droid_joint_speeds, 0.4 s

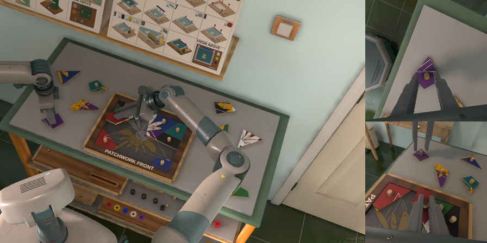R joints 83 20 -87 80 -59 56 -55, 639 107 80, -16 73 -67, 97 22 0, 12. L joints 113 56 -121 114 97 -75 -5, 542 339 56, 0 0 -100, 85 53 0, 36. Torso joints 599. Base. Camera -192 -312 1451, 54 11 -83, 34 -93 10

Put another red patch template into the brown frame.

[-0.06, 0.02, -0.02, 0.03, -0.04, -0.05, -0.02, 1.00, -0.04, -0.01, -0.01, -0.01, -0.03, 0.03, 0.01, 0.72, 0.000, 0.000, 0.000, 0.000]
